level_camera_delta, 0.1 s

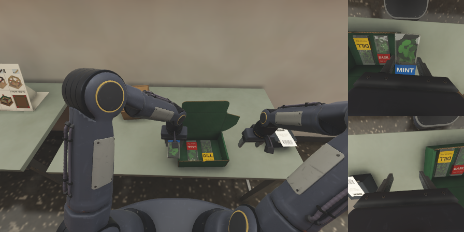R 357 645 361, 0 100 9, -100 0 -1, 72. L 0 655 370, -1 100 -1, -100 -1 6, 58. Base. Head 0 50. Camera 1587, 0 77 64, 100 0 0

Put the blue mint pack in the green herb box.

R500500500500500500500 L554505509501491499498 B500500500
